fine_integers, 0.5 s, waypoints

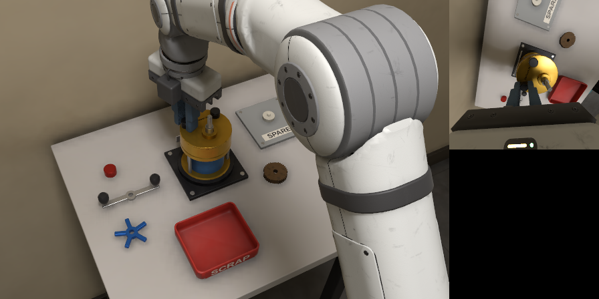R 648 -2 117, 0 0 -100, -91 -41 0, 15. Camera 92 220 763, 56 -30 -77, -44 -90 3
64792,-222,11742,-26386,17015,2,1544

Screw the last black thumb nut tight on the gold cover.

64705,-217,11711,-12717,28709,-14,0
